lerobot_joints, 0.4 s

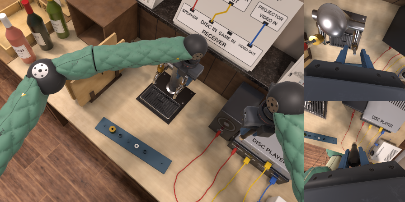R joints -35 106 63 107 112 -111 -156, 603 -535 392, 0 0 -100, 17 -99 0, 26. L joints 104 -7 -92 58 -77 94 -139, 839 -307 223, 0 0 -100, -42 -91 0, 39. Torso joints 572. Base. Camera 269 -274 1073, 45 7 -89, 27 -96 6
{"right_j1.pos": -34.8, "right_j2.pos": 106.4, "right_j3.pos": 63.5, "right_j4.pos": 106.6, "right_j5.pos": 111.5, "right_j6.pos": -111.4, "right_j7.pos": -156.1, "right_grip.pos": 24, "left_j1.pos": 103.6, "left_j2.pos": -7.3, "left_j3.pos": -91.7, "left_j4.pos": 57.7, "left_j5.pos": -77.1, "left_j6.pos": 94.0, "left_j7.pos": -139.2, "left_grip.pos": 35, "t1.pos": 572.4, "forward.pos": 0.0, "left.pos": 0.0, "turn_left.pos": 0.0}

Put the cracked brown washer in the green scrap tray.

{"right_j1.pos": -34.8, "right_j2.pos": 106.3, "right_j3.pos": 63.5, "right_j4.pos": 106.6, "right_j5.pos": 111.5, "right_j6.pos": -111.4, "right_j7.pos": -156.2, "right_grip.pos": 0, "left_j1.pos": 102.6, "left_j2.pos": -7.1, "left_j3.pos": -92.3, "left_j4.pos": 58.7, "left_j5.pos": -77.9, "left_j6.pos": 92.8, "left_j7.pos": -138.7, "left_grip.pos": 35, "t1.pos": 572.5, "forward.pos": 0.0, "left.pos": 0.0, "turn_left.pos": 0.0}
